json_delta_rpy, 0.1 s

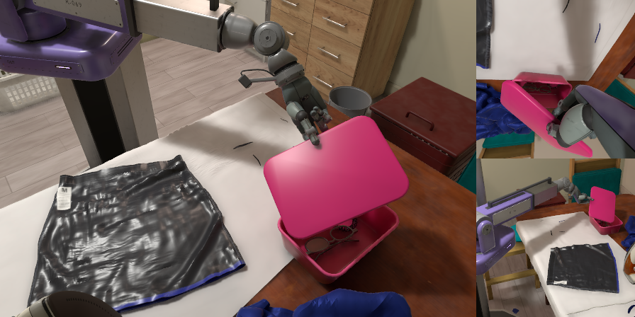R 335 763 218, 88 45 -15, -32 33 -89, 0, tips 15 38 122, 23 52 120, 7 52 122, -8 29 65, -16 31 56. Camera 896 706 695, -71 -13 -69, -18 98 0

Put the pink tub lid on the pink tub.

{"arm": {"position": {"x": 2.8, "y": -0.7, "z": -9.6}, "rotation": {"roll": -3.1, "pitch": -3.3, "yaw": 4.2}}}
